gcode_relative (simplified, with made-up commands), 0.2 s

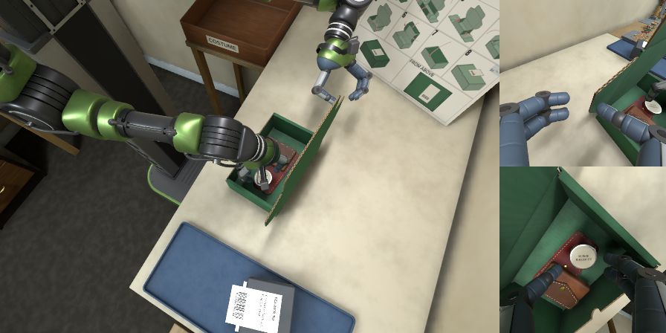R 499 -66 72, 0 0 -100, -76 -65 0, 60, tips 0 -39 145, 12 38 147, -12 38 147. L 617 160 168, 59 -59 -56, -71 -71 0, 34, tips 0 26 129, 12 -25 130, -12 -25 130. Base. Camera 628 -262 706, -25 28 -93, 87 48 -9

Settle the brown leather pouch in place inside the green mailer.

T1 G91 G1 X-5.2 Y0.5 Z19.2 A-1.8 B-0.3 C10.7 S60.7
T2 G91 G1 X0.0 Y0.0 Z0.0 A0.0 B0.0 C0.0 S34.1
